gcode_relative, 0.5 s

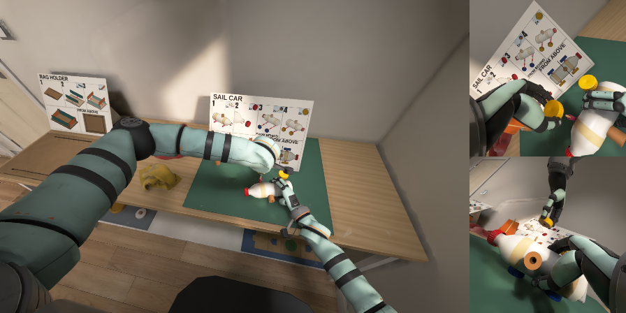R 505 -48 50, 57 60 -57, 60 17 78, 46, tips 12 11 104, 20 70 106, 5 69 105. L 523 7 148, 1 0 -100, -100 -5 -1, 29, tips 12 -18 104, 21 -59 105, 4 -59 105. Base. Head 11 42. Camera 126 15 642, 65 15 -74, 20 -98 -2

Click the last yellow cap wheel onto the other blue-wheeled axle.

T1 G91 G1 X0.0 Y0.0 Z0.0 A0.0 B0.0 C0.0 S31.4
T2 G91 G1 X-0.7 Y-1.5 Z-1.9 A0.0 B0.0 C0.0 S14.4
